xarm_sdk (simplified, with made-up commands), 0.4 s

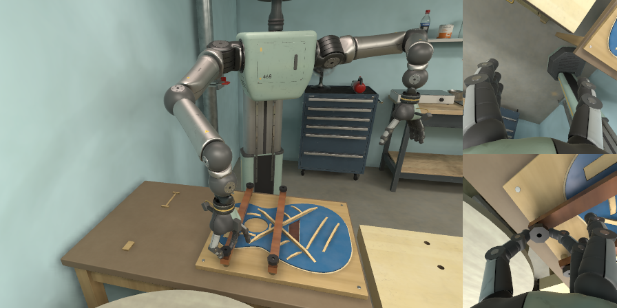R 605 -315 79, 0 0 -100, -62 79 0, 25, tips 0 -23 144, 23 78 145, 0 20 146, -23 77 145. L 371 414 276, -1 1 -100, 0 -100 -1, 126, tips 0 76 145, 23 -74 147, 0 -74 147, -23 -74 147. Base. Camera 1226 -391 670, -90 15 -41, 17 98 -3
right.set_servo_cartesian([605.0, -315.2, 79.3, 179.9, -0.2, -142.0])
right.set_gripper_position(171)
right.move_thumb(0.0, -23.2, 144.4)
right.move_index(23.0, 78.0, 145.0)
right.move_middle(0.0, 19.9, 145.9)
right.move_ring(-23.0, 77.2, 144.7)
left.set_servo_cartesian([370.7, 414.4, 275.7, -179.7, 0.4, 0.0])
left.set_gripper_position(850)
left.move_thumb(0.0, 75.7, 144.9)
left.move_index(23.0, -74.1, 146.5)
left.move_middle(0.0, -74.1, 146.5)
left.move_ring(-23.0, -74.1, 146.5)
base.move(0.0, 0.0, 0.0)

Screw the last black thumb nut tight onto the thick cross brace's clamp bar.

right.set_servo_cartesian([605.3, -315.3, 78.6, 180.0, -0.3, -192.9])
right.set_gripper_position(72)
right.move_thumb(0.0, -7.2, 139.4)
right.move_index(23.0, 77.9, 145.1)
right.move_middle(0.0, -3.1, 136.9)
right.move_ring(-23.0, 77.3, 144.6)
left.set_servo_cartesian([371.0, 414.4, 275.7, -179.7, 0.5, 0.0])
base.move(0.0, -0.1, 0.0)
